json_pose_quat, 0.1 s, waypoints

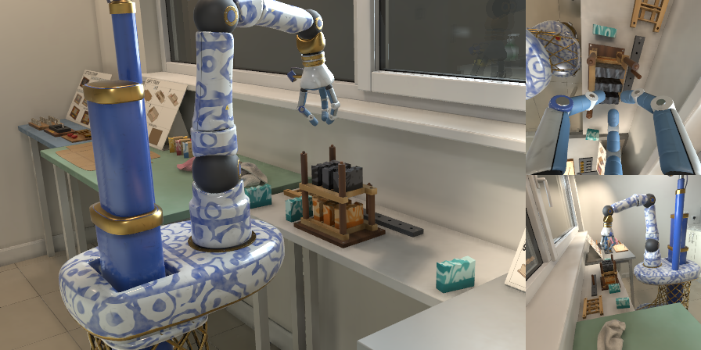R 434 73 307, 15 -1 -99, 92 -38 14, 26, tips 0 -22 145, 18 10 144, -18 10 144. Base. Camera -615 -1195 627, 53 80 -27, 82 -57 -5
{"arm": {"position": [0.434, 0.073, 0.307], "rotation": [0.047, 0.827, 0.557, 0.058], "gripper": 0.026, "thumb": [0.000, -0.022, 0.145], "index": [0.018, 0.010, 0.144], "middle": [-0.018, 0.010, 0.144]}, "base": [0.000, 0.000, 0.000]}

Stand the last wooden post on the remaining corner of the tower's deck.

{"arm": {"position": [0.428, 0.026, 0.302], "rotation": [0.048, 0.828, 0.556, 0.057], "gripper": 0.033, "thumb": [0.000, -0.025, 0.147], "index": [0.022, 0.013, 0.147], "middle": [-0.022, 0.013, 0.147]}, "base": [0.001, -0.001, 0.001]}
